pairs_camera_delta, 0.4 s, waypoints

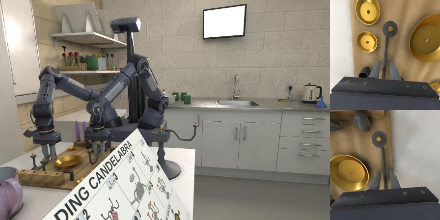R -544 222 913, 1 98 21, -99 -2 16, 25. L -322 211 948, 2 98 21, -99 -1 12, 26. Base. Camera 1330, -1 -98 -20

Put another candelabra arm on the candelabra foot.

R: position x=+0 y=+0 z=+0 rotation rx=-0.1 ry=+0.0 rz=+0.1 grip=-25 | L: position x=+0 y=+1 z=+0 rotation rx=-0.1 ry=+0.0 rz=+0.1 grip=-26
